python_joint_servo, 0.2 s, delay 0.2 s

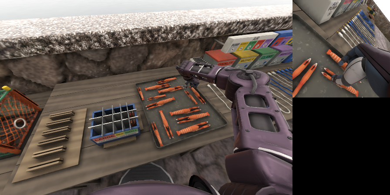R joints 91 34 -113 65 65 -82 112, 610 -311 50, 0 0 -100, 27 -96 0, 16, tips 13 19 105, 13 60 106, 6 37 62, -8 34 55, -18 33 50. Torso joints 637. Base. Head -1 50. Camera 129 -4 521, 64 -2 -77, -3 -100 0
arm.servo_j([1.596, 0.601, -1.973, 1.139, 1.127, -1.432, 1.954])
arm.gripper.move(0.016)
arm.move_thumb(0.013, 0.019, 0.105)
arm.move_index(0.013, 0.060, 0.106)
arm.move_middle(0.006, 0.037, 0.062)
arm.move_ring(-0.008, 0.034, 0.055)
arm.move_little(-0.018, 0.033, 0.050)
torso.move(0.637)
base.move(0.000, 0.000, 0.000)
head.move(-0.026, 0.872)

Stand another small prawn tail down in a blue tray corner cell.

arm.servo_j([1.602, 0.567, -2.079, 1.109, 1.176, -1.339, 1.978])
arm.move_thumb(0.013, 0.020, 0.105)
arm.move_little(-0.018, 0.033, 0.049)
